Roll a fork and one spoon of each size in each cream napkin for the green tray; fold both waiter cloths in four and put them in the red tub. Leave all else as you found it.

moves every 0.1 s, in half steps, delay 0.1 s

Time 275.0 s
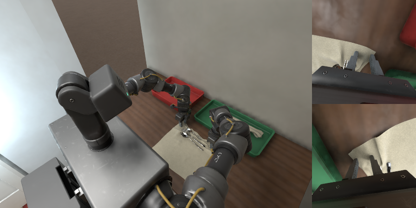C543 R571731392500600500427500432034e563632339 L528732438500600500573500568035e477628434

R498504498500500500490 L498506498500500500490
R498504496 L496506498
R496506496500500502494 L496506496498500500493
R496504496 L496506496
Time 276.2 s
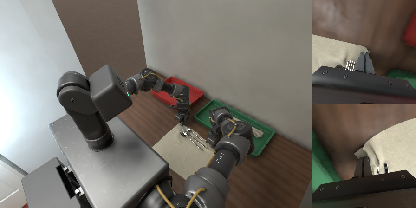C543 R569731391500600500427500432002e565631338 L527732437500600500573500568002e476628435

R494506494 L494506494
hold
hold
R500504498
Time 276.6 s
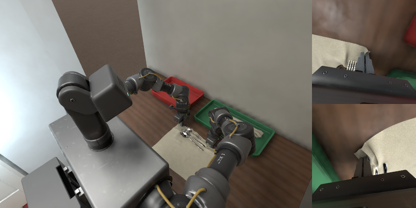C543 R568731390500600500427501432002e566631337 L526732437500600500573500568002e475628436

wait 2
R500500498 L498502498
R500496498 L498496498
R500488498500500498500 L496488498502498500500
R500478498502500498500 L496478500502498498500
R498472498504500498500 L494472498
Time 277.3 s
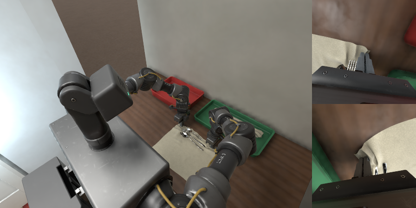C543 R568731390500600500427500432002e566631337 L526731436500600500573500568002e475627437

R498470496504500498500 L496468496502500496500
R496472496504500496500 L496470494504500496500
R496474494504500496500 L491472493506500494500
R489476491506498494500 L489474491506500494500
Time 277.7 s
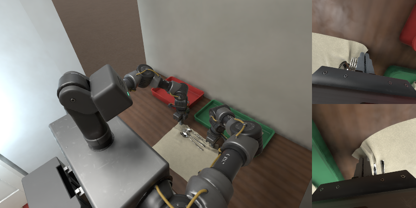C543 R568725390503600503427504432002e570627335 L525726436503600502573497568002e472623440

R489474487506500494500 L487474489508500493500
R485474487507500491500 L487476487508500493500
R487476487508500493500 L485478485508500493500
R485482485508500493500 L485480485506500494500
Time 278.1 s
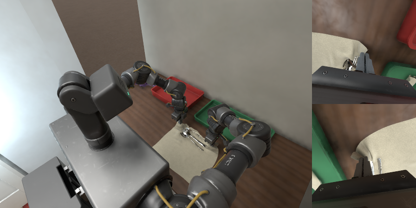C543 R566721388507600506427509432002e574624331 L523721434507600507573491568002e468620443

R483486483506500494500 L483484483506500494500
R479490482506500494500 L481488481506500494500
R476492480506500494500 L478492480506500494500
R478494480506500494500 L478494480506500494500
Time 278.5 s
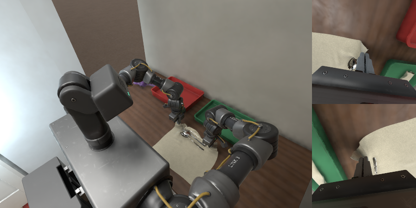C543 R563718385511599511428516432002e577622328 L520718431511599511572485568002e464618445

R478494478506500496500 L478496480506500494500
R478496480506500496500 L478496480506500494500
R481496481504500496500 L478498480506500496500e494496504
R485498485504500496500 L483498485504500496500e498496500
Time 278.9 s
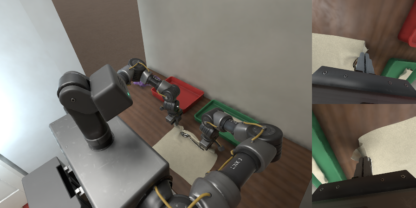C543 R559717381515598515428521433002e579622326 L516717427515598514571479567002e462618447

R489498489 L489498489
hold
R498500498500500498500
L500500500502500500500
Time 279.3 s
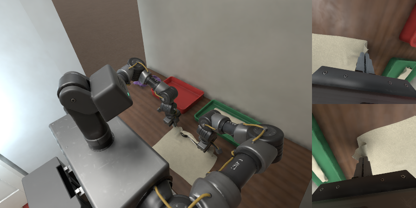C543 R556716379517597516429523434002e579622326 L513716425517597516571477567002e461617447

hold
hold
hold
R498500496 L498500498
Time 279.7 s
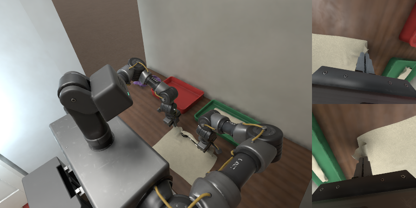C543 R556716379518597516429524434002e579622326 L513716425517597516571476566002e462617447

R494500494502500500500 L494500494502500498500
R489502489504500498500e500498500 L487500489
R485502485504500496500 L483502483504500496500
R481502481504500496500 L481502481504500496500
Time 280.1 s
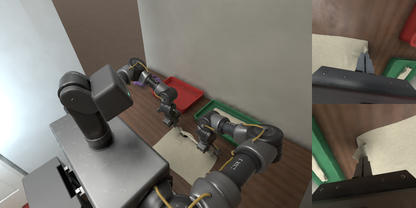C543 R556716378518597517429524434002e579622326 L513716424518597517571475566002e461618447

R478502480504500496500 L479502482504500494500
R478504478506500496500 L479502482504500494500
R478504480506498496500 L479504482506500494500
R480506479506500496500 L478508480506500496500
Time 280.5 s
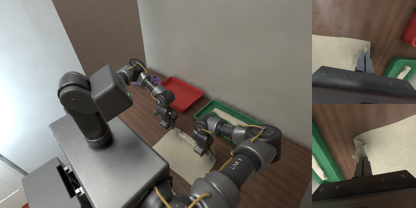C543 R552717374521596520430529435002e579623326 L509717421521596519570471566002e460619448

R481508481504500496500 L480508479506500496500
R481510481504500494500 L481510481506500496500
R479510482506500494500 L481512481506500496500
R481512481506500494500e485504517 L481512481506500496500
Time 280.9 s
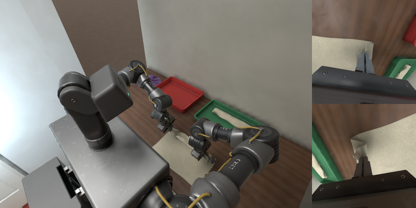C543 R548718371524594523431533435002e578625327 L505718417525594523569466564002e461621447

R481512481506500494500e485502519 L481512481506500494500
R483512481504500494500e480500524 L481512483506500494500
R483514481504500494500e480502524 L481514481506500494500
R483516483506500496500e479506520 L483516483506500496500
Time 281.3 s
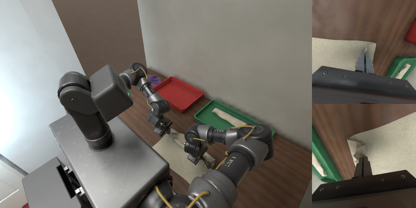C543 R545720368527593526433538437002e575626330 L502720414527593526568462563002e463625446

R483518485506500496500 L483516485506500496500
R483518483506500496500 L485518485506500496500
R485514487504500494500 L485516485506500494500
R487512489504500496500 L489512489
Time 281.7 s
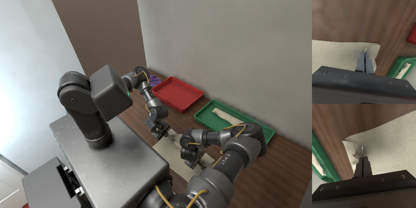C543 R542723365530591529434542438002e571628334 L498723411530591529566458562002e465629443

R491508493 L491508491
R498504496502500498500
R500502498 L498502498
hold
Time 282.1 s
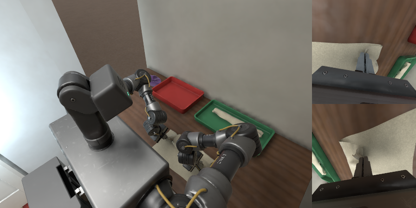C543 R540726363532589531435545439002e568630335 L496726409533589531565455561002e467632441

hold
hold
R498500498e496494506 L498500498502500498500
R496502496e491492511 L498502496
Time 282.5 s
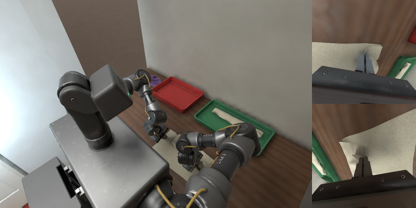C543 R540726363533589531435545439002e568631336 L496726409533589531565455561002e467632441

R494506494e483488517 L494506494502500498500
R491508493502500498500e479496520 L491508493502500498500
R489510491e481504515 L489512491502500498500
R489510489e487510509 L489510491502500498500
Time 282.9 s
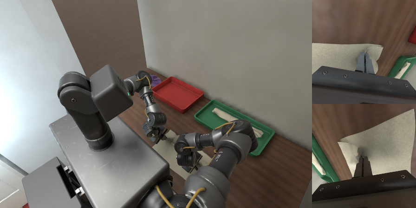C543 R539727362533589532435546439002e566629338 L495727408534589532565454561002e468634440

R491508491 L491508493
L496506494
R498502498
hold
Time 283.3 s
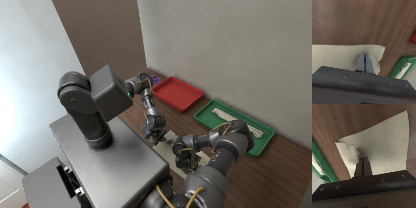C543 R537728361534589532435546439002e564631340 L494728407535588532564453560002e469636439

hold
hold
R500500498502500500508 L500498500500500500510
R500498498502500498514 L500498500500500500514
R500498500 L500496500e508492497
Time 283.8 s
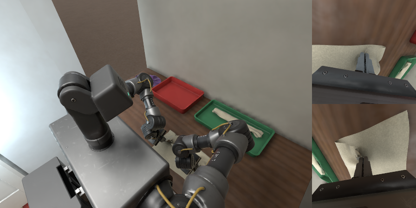C543 R537728360534588532436547440002e564631340 L494728407535588532564453560006e469636438

R498496502500500498518 L500496500500500500507
R500496502 L500494500
R500496500
R500496498 L500496500
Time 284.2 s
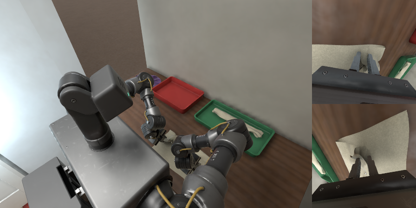C543 R537728361535588532436548440021e562631341 L494728407535588532564453561020e470635438

R498496496498500502503 L498496498498500502503
R496492496496500504500 L496492496496500504500
R496488494492500507500 L494488494493500509500
R493482492491500511500 L493482492491500511500
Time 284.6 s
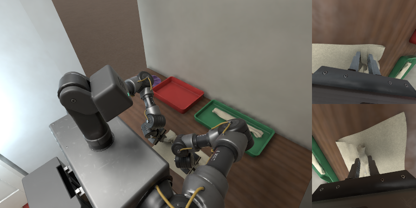C543 R537727360534589532435546439024e563630340 L494727407534589531565454561023e470634439

R493478492487500513503 L493478492487500513504
R496476496485502515500 L494476496487500515500
R502476500485500515500 L498476500485500515500
R513478509487500515500 L509478513487500515500
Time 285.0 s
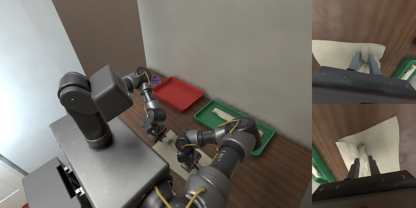C543 R535723359526594523432535436027e568625338 L492723405525594524568465564027e467629442

R525480518489500515503 L520482523487500513500
R534482528489500515500 L526482530487500513500
R538484529489500513500 L526484532487500513504
R538484527489500513500e520474476 L529482534487500511500
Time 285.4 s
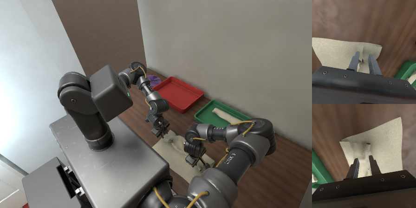C543 R540719363517597516429523434030e575620331 L496719409517597516571477567027e462623446

R536486527489500513503 L527484534487500511505
R538484527489500513500 L527484534487500513500
R538484527487500513500 L529484534489500513500
R538484527487500513500 L529484534489500513500
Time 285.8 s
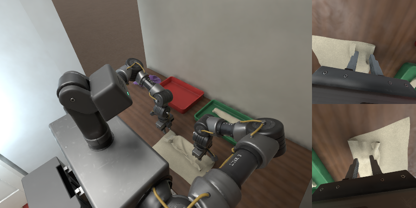C543 R546717367510599510428514432033e579616327 L500717415510599509572487568032e458619449

R536486527489500513500 L526486530489500511500e508480497
R532488524491500509500 L522488526491500509500
R523488518494500506500 L518490521492500507500
R511494509496500504500 L509494511
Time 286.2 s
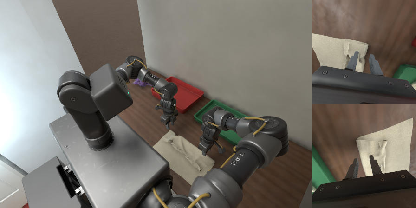C543 R554714373502600501427502432033e579613326 L506714421502600501573498568032e459615449

hold
R500500500
hold
hold
R502500500 L500500502
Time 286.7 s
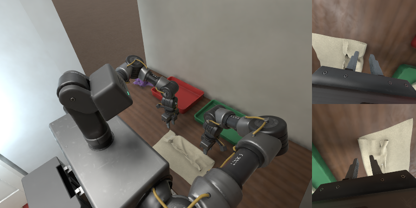C543 R555713373500600500427500432033e579613327 L506713422501600500573500568032e460614448

R504500502 L504502504500500502500 B498500500
R508500505 L507500508 B495500500
R511500509 L511500509 B492500500
R513498513 L513498511 B491500500
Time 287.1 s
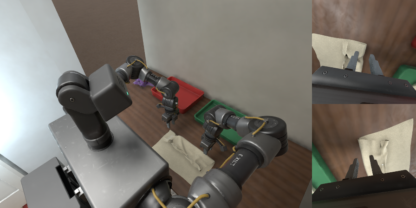C543 R555713373500600500427500432033e579613326 L506713423499600500573501568032e460614447

R515498517 L517498515 B489500500
R520500521 L521500518 B487500500
R524502522 L524500522 B485500500
R526500522 L526500522 B484500500
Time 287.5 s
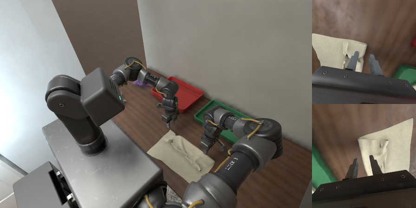C543 R555713373500600500427500432033e574613324 L506713423500600500573501568032e458614444

R528498522 L526498524 B484500500
R526498524 L526498524 B484500500
R526500526 L526500526 B484500500
R526502524 L526502524 B484500500
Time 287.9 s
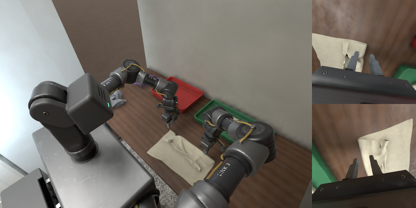C543 R555713373500600500427500432033e568613322 L506713423500600500573501568032e456614438

R526500522 L526500522 B485500500
R522498520 L523498518 B486500500
R519498519 L521498518 B487500500
R517500517 L517500517 B489500500
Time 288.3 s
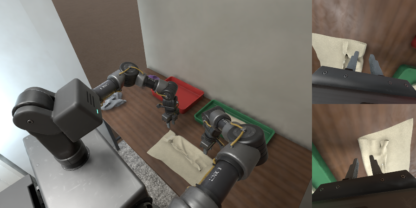C543 R555713373500600500427500432033e561614320 L507713423500600500573501568032e454615432

R515500513 L513502513 B492500500
R511500511 L509502509 B494500500
R508500505 L507502508
hold
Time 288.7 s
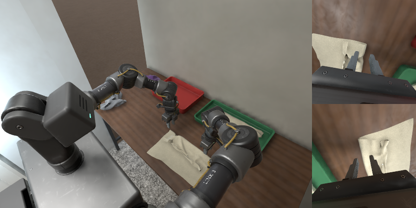C543 R555713374500600500427500432033e557614319 L507713423500600500573500568032e453615428

R502500500
L500500500
hold
hold
R498508500498500502500 L498508500498500502500
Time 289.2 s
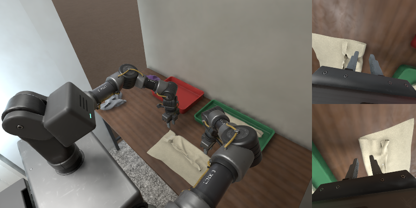C543 R555713374500600500427500432033e556614319 L507713423500600500573500568032e453615428

R496516502 L498516500
R492530507494500504500 L498530500496500504500
R491538509494500506500 L498536502494500504500
R489540509494500506500 L498540502494500506500
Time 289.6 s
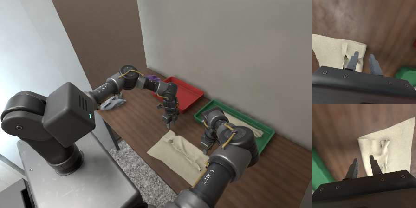C543 R555716374499600499427498432033e555617321 L506716423498600498573502568032e454617427

R494536506496500504500 L498536502496500504500
R496530502 L500528500498500502500
R498526500 L500524498
R500522498500500500500 L500522500
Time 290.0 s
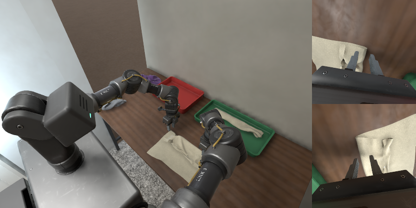C543 R553723376495600496427493432033e549623325 L506723423495600495573507568032e457622424

R500522500 L500524500
R500524500 L498524500
R498524500 L500522500
R500518500 L500518500
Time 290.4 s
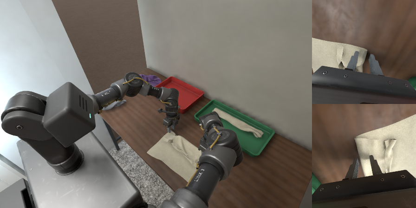C543 R553727375495600495427493432033e548627326 L506727423495600495573507568032e458625423

R500512500 L500514500
R500508500
hold
hold
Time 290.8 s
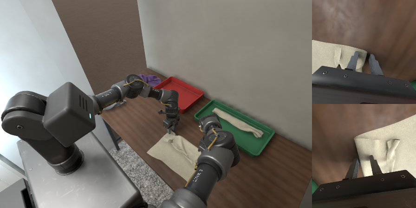C543 R553730375495600496427493432033e546629326 L506730424495600495573507568032e458627422

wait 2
L500502500
R500502498 L500504500
R500504498 L500506498
R500506500 L500504498
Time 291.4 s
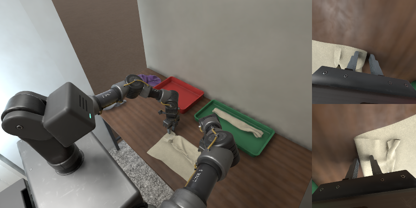C543 R553730375495600496427493432033e546629326 L506731424495600495573507568032e458628422

R500504500 L500504498
R500504500 L500504500
R500504500 L500506500
R500504500 L500506500
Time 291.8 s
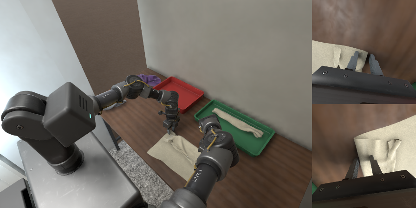C543 R553731375495600496427493432033e546630326 L506731423495600495573507568032e458628422

R498506500 L500506500
R498504498500500500493 L498506500500500500494
L498506498
R496504496500500500492 L496506496500500500492
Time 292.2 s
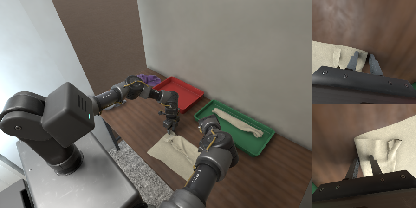C543 R553731375496600496427494432029e546630326 L506732423496600496573506568032e458629422

R494504494502500498500 L494504494502500498494
R493504492502500498492 L491504493502500498492
R491502493 L494504494502500498493
R496502494500500498495 L496504496502500498493
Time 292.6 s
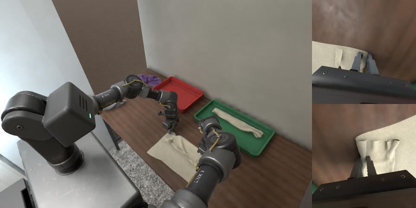C543 R553732375497600497427496432014e548629325 L505732423497600497573504568017e457628423

R496504496502500498500 L496504496
R498504496502500498497 L494504496502500498496
R496504496502500498500 L494504496
R496504496502500498497 L494506494502500498500
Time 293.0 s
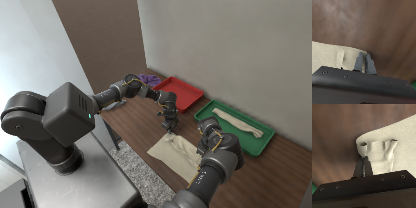C543 R552732374498600498427497432004e550629323 L505732422498600498573502568010e455628424

R496504496502500498500 L496504496
R496504494 L494504496502500498496
hold
R498504496500500500500 L496506498
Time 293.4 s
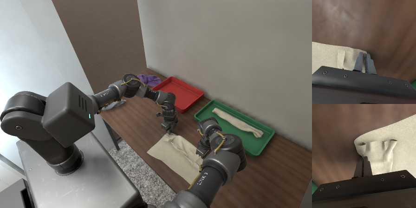C543 R551731373500600499427499432002e551628322 L504732421500600499573501568009e454628425

hold
L498504498
hold
hold
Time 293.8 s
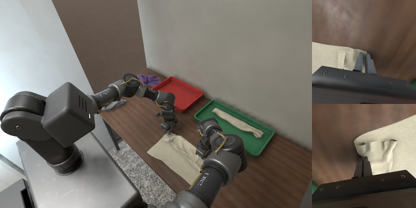C543 R551731373500600500427499432002e551628322 L504732421500600500573500568009e453628426

hold
R498500498502498498500 L498500500502500500500
R498496496 L498496500
R498488494504500496500 L496488498504500498500
R498480494504500496500 L494480496504500496500
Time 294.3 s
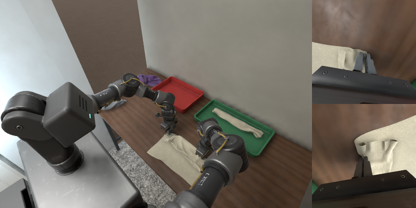C543 R550731373500600500428501431002e552628321 L503731421500600500573500568009e453628426

R493476492506500494500 L492474495506500494500
R491474493506500494500 L489474493506500494500
R489476491508500493500 L489476491508500493500
R491478487507500491500 L487478491510500493500
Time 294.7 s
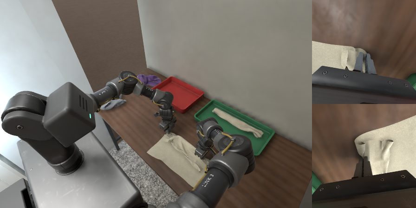C543 R549727372504600503428505431002e556625319 L502727420504600504573495568009e450625429

R487480485509500489500 L487480487509500491500
R487480485511500489500 L485482487509500489500
R483482485511500489500 L483484485511500487500
R483486483511500487500 L483486485511500487500
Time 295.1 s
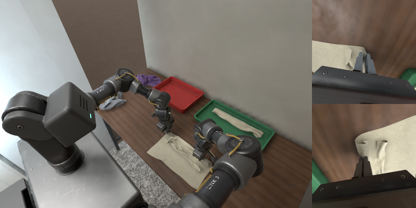C543 R547723369510599509428514432002e560622315 L500723418509599510572487568009e446623432

R481490483511500487500 L483490483513500487500
R481494481513500487500 L483494483511500487500
R481496481513500487500 L481496481513500487500
R483498481511500487500 L483496483511500489500
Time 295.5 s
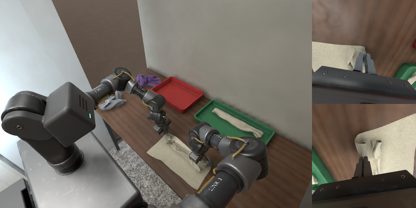C543 R544721366518597517430525433002e562621313 L497721415518597517571475566008e442622434

R485498485509500489500 L485498485509500491500
R489498489 L489498491506500494500
R494500494504500498500 L494500494504500496497
hold
